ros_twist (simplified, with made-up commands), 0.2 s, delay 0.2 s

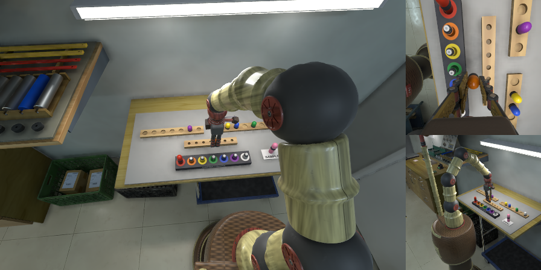R 503 150 120, 1 -1 -100, 99 12 1, 25. Camera 48 196 861, 55 2 -83, 3 -100 0

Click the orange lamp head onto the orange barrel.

twist: {linear: {x: -0.117, y: 0.184, z: -0.002}, angular: {x: 0.00, y: 0.00, z: 0.00}}
gripper: {position: 0.000}
